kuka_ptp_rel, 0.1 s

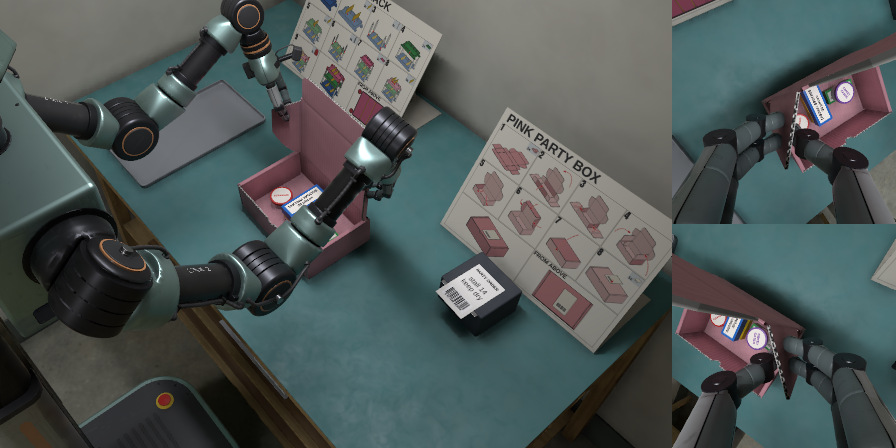R joints 41 -4 82 18 -113 71, 619 -134 207, 13 33 -93, 51 -83 -22, 0, tips 0 -7 145, 12 7 146, -12 10 147. L joints 42 -3 79 19 -113 69, 623 140 204, 11 -34 -93, -54 -81 23, 0, tips 0 8 145, 12 -7 146, -12 -8 146. Torso joints 755. Base. Camera -4 -785 1231, 40 47 -79, 77 -64 0

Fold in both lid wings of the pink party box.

R: PTP_REL {A1 -1.18, A2 0.29, A3 1.47, A4 1.46, A5 1.10, A6 5.46}
L: PTP_REL {A1 -1.25, A2 0.46, A3 1.65, A4 1.86, A5 1.02, A6 5.69}
L: GRIP(0.1)
L: SET_middle({middle_x 0.0, middle_y -1.2, middle_z 0.7})
